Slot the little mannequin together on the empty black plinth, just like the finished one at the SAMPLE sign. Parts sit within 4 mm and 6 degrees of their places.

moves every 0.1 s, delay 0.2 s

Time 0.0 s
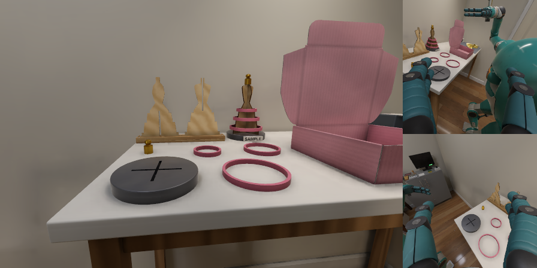C511 R524443299414530542546506589126t500425646i512574647m488574647e635469273 L440474255591508541542477412126t500575645i512426647m488426647e386527183 E479511

hold
B500501496
B499505487
B498509474
B498513461
B498517450
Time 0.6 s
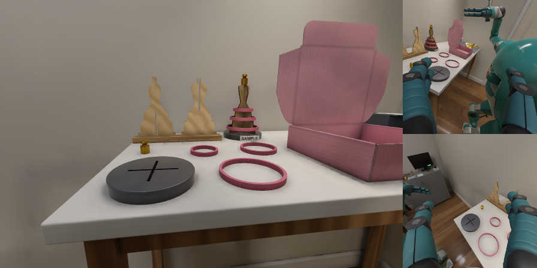C511 R524443299415530543547506588126t500425646i512574647m488574647e635469273 L440474255591508540541477412126t500575645i512426647m488426647e386527183 E479511

B498521441
B497523434
B497525429
B497525426
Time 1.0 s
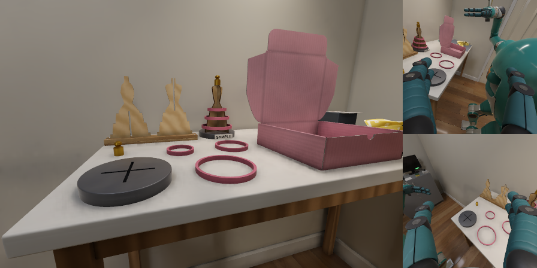C511 R523440299415530544548506588126t500425646i512574647m488574647e633466274 L439471256592508539540477411126t500575645i512426647m488426647e385525183 E479511

B498525427
B498524430
B498523434
B497520441
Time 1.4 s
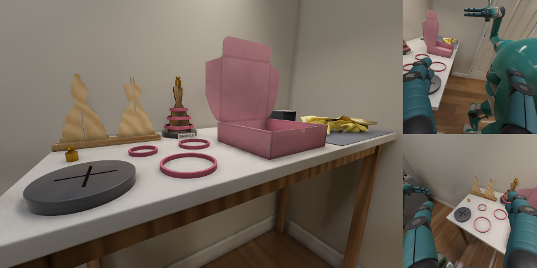C511 R521441302415530543547506588126t500425646i512574647m488574647e631467278 L436472258592508539540477411126t500575645i512426647m488426647e383526185 E479511

B497517451
B498513462
B499509474
B500504487
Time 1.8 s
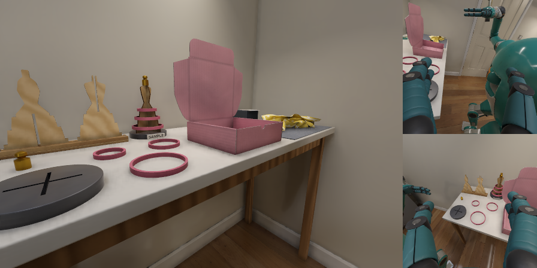C511 R525439302415530543546506588126t500425646i512574647m488574647e635465277 L441470258591508540541477412126t500575645i512426647m488426647e387524186 E479511

hold
hold
hold
hold
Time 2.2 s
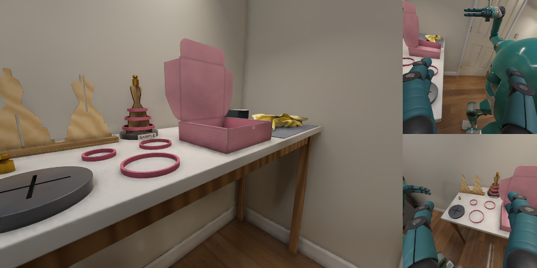C511 R524439302414530542545506589126t500425646i512574647m488574647e635465277 L441470257591508542542477412126t500575645i512426647m488426647e387524186 E479511

hold
hold
L500500502t500499500i500501500m500501500
L497500512499499504500t500491500i500509500m500509500
L494499524498497508500t500488500i500512500m500512500
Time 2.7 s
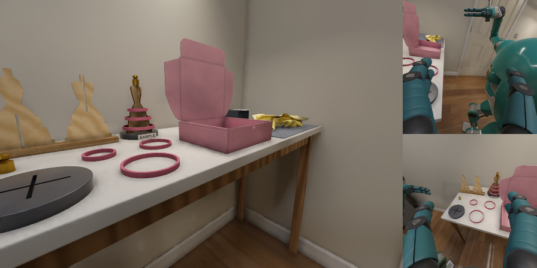C511 R524439302414530542545506589126t500425646i512574647m488574647e635465277 L440470257591508542542477412126t500575645i512426647m488426647e387524186 E479511

L491498537498495511500t500489500i500511500m500511500
L490498546497494513500t500492500i500511500m500511500
L489499550497494514500t500494500i500511500m500511500
L488499552497494515500t500494500i500511500m500511500
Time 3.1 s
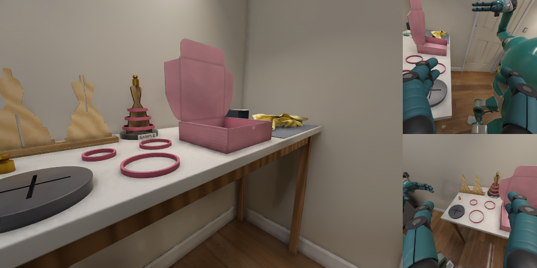C511 R524439302414530542545506589126t500425646i512574647m488574647e635465277 L438470267588518545548480414109t500564646i512438647m488438647e380516192 E479511

L487499552497493514500t500494500i500511500m500511500
L487500552497493513500t500493500i500511500m500511500
L487502552498494512500t500492500i500511500m500511500
L486503553498495511500t500492500i500511500m500511500
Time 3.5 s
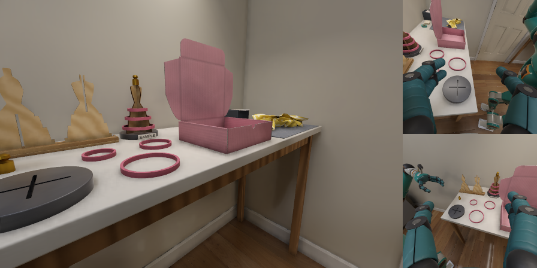C511 R524439302414530542545506589126t500425646i512574647m488574647e635465277 L432470290577539550558487420088t500556646i512451647m488451647e369496206 E479511

L486504553498496509500t500491500i500512500m500512500
L486505552499496508500t500491500i500512500m500512500
L486506551499496507500t500491500i500512500m500512500
L486507551499497506500t500489500i500511500m500511500
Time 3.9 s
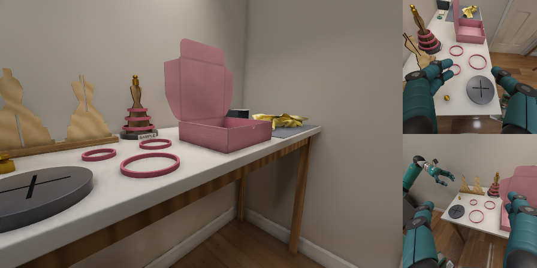C511 R524439302414530542545506589126t500425646i512574647m488574647e635465277 L426471313566552554565495424065t500546646i512464647m488464647e368483223 E479511

L486508552499498506500t500488500i500506500m500506500
L485508552499498505500t500487500i500504500m500504500
L486508550500497504500t500497499i500502499m500502499
L488509547500498504500t500494498i500506498m500506498
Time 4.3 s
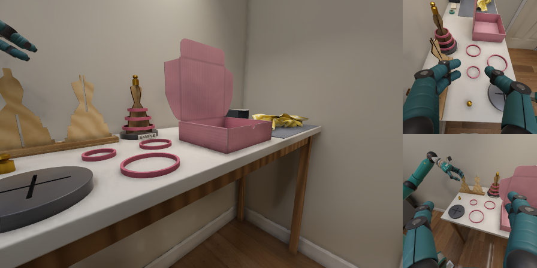C511 R524439302414530542545506589126t500425646i512574647m488574647e635465277 L418474336559559555568500427039t500533646i512477647m488477647e374480242 E479511

L491509540500498504500t500495500i500501500m500501500
L496509532500498503500t500495499i500502500m500502500
L502510523500499502500t500491497i500506498m500506498
L507511516t500499500i500499500m500499500
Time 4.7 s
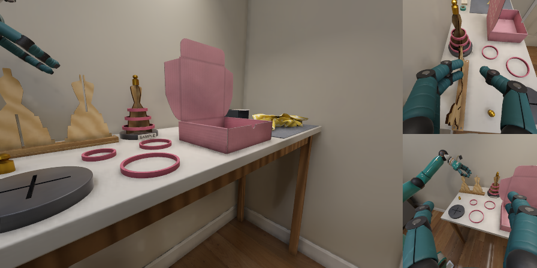C511 R524439302414530542545506589126t500425646i512574647m488574647e635465277 L412477356554563556570503429027t500525645i512481646m488481646e383476257 E479511

L505508509i500497501m500497501
hold
Lt500501501
hold
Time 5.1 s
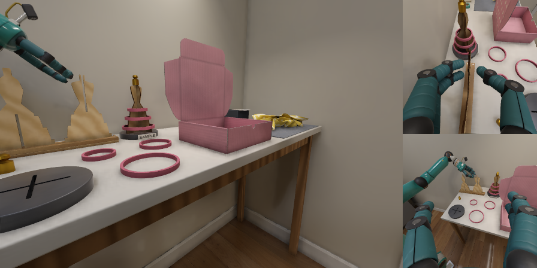C511 R524439302414530542545506589126t500425646i512574647m488574647e635465277 L413481364552564556571504430023t500521645i512481646m488481646e388475263 E479511

L501501500
L503505503
L505510507
L506512509
L507511509
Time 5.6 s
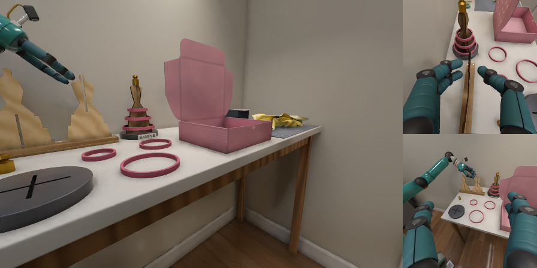C511 R524439302414530542545506589126t500425646i512574647m488574647e635465277 L414482364552564557571504430026t500522646i512479647m488479647e388476263 E479511

L507510508
L506508507
L504505504
hold
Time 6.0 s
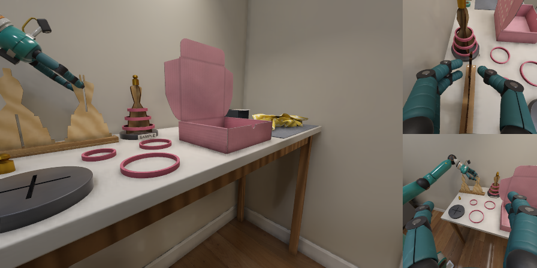C511 R524439302414530542545506589126t500425646i512574647m488574647e635465277 L417487368552564556571504430026t500522646i512479647m488479647e391478266 E479511

hold
hold
Lt500495500i500505500m500505500
hold
Lt500495500i500505500m500505500
